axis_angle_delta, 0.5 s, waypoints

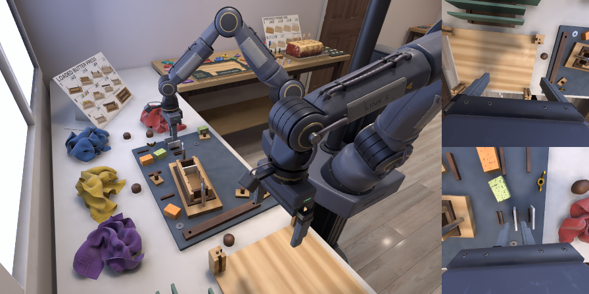R 466 -413 883, -1 0 -100, 1 -100 0, 23. L 471 250 1064, 0 0 -100, 0 -100 0, 110. Base. Camera 743 493 1486, -40 -71 -58, -88 48 2

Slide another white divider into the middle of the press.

right position: 0.0 -0.1 -3.7; rotation: -0.48 -0.76 0.43 0.2
left position: 0.0 0.0 0.0
base: 0.0 0.0 0.0
